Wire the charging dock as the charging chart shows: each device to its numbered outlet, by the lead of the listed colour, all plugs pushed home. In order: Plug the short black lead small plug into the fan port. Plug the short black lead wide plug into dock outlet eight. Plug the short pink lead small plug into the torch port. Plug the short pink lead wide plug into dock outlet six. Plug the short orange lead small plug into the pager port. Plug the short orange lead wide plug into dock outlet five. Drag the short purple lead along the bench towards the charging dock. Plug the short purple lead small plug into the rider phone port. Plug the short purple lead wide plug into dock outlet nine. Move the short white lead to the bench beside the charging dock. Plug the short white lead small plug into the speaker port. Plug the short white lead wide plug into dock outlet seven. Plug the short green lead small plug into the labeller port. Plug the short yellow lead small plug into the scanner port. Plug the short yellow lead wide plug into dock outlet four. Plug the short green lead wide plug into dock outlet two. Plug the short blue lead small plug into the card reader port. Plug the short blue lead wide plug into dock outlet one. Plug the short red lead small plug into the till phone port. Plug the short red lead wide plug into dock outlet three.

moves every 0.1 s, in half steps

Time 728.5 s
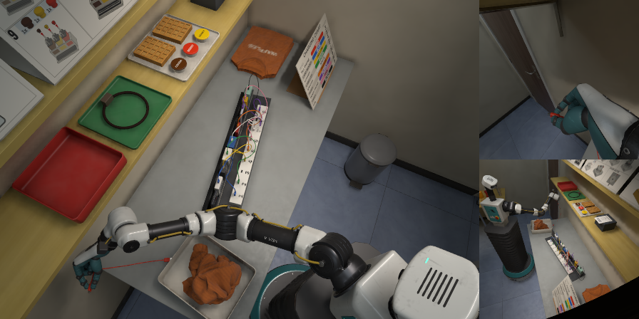C563 R395748272499564423400500501000t516537624i516556626m506544566r490542559l479541554e497742318

B498503500
B493513500
B488525500
B485532500
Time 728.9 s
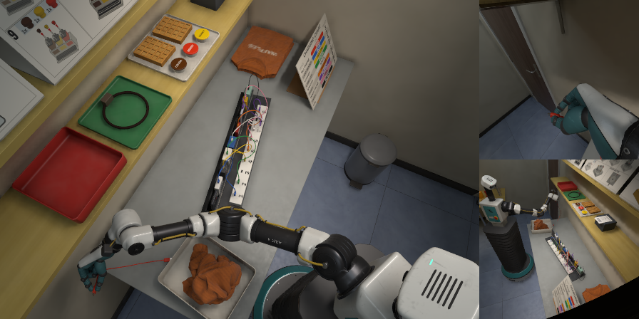C563 R400748269500564423400500501000t516537624i516556626m506544566r490542559l479541554e502742316

B486529500
B491518500
B496506495
B496500483
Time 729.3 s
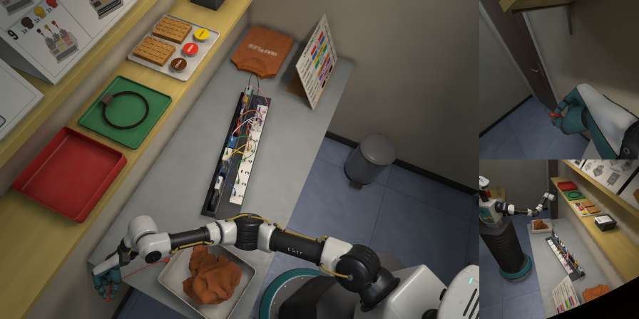C563 R410746267498565424400499502000t516537624i516556626m506544566r490542559l479541554e510742311

B492500467
B488502452
B484504440
B482506431
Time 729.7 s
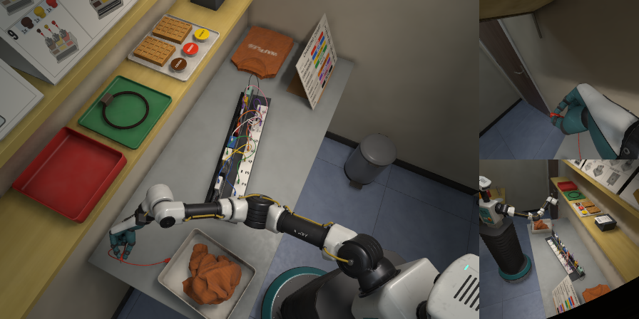C563 R417748298488564424401500516000t516537624i516556626m506544566r490542559l479541554e524742326

B481506426
B480506424
B481505427
B483505432
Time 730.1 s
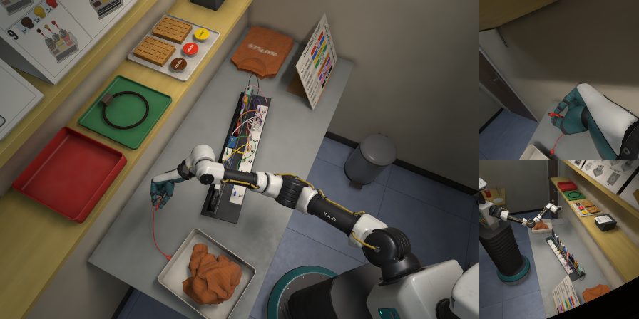C563 R441747339472564429407500536000t516537624i516556626m506544566r490542559l479541554e549742344

B486504443
B489503456
B493501471
B497501487
